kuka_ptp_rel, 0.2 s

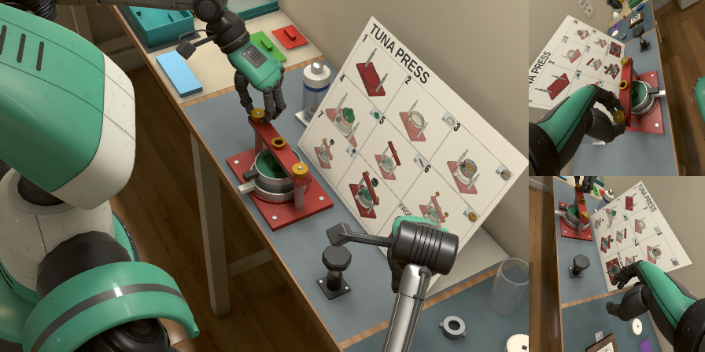R joints 60 66 -32 117 91 -80 -7, 465 -218 170, 0 -1 -100, 65 76 -1, 34, tips 15 22 124, 23 71 126, 6 71 125, -10 40 66, -21 39 60. L joints 125 76 -114 114 114 -56 -31, 463 230 121, 1 0 -100, -48 88 0, 20, tips 14 -29 124, 24 -65 125, 5 -63 125, -10 -43 56, -22 -42 51. Torso joints 229. Base. Camera 20 -672 1041, 30 60 -74, 89 -46 -1

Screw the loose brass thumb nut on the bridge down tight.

R: GRIP(33.7)
L: PTP_REL {A1 -5.31, A2 -6.94, A3 4.18, A4 -10.51, A5 12.42, A6 -11.68, A7 -27.07}
L: GRIP(4.5)
L: SET_thumb({thumb_x 0.6, thumb_y -4.1, thumb_z -1.9})
L: SET_index({index_x -0.1, index_y 3.0, index_z -1.1})
L: SET_middle({middle_x 0.0, middle_y 2.3, middle_z -0.2})
